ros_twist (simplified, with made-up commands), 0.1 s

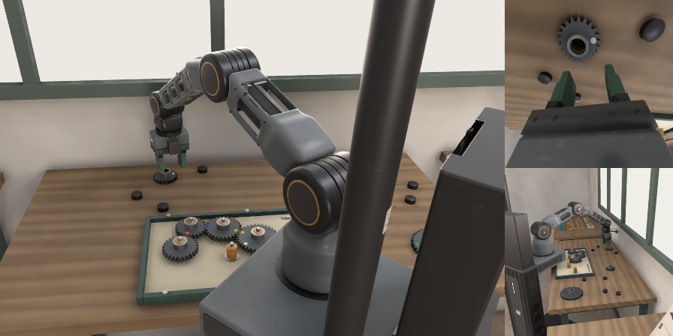R 629 -190 70, 4 -2 -100, -47 -88 0, 49. Base. Camera -193 577 710, 50 -70 -51, -81 -59 2

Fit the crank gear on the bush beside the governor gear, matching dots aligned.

twist: {linear: {x: 0.113, y: -0.021, z: -0.024}, angular: {x: 0.00, y: 0.00, z: 0.00}}
gripper: {position: 0.049}
cmd_vel: {linear: {x: 0.000, y: 0.000}, angular: {z: 0.00}}
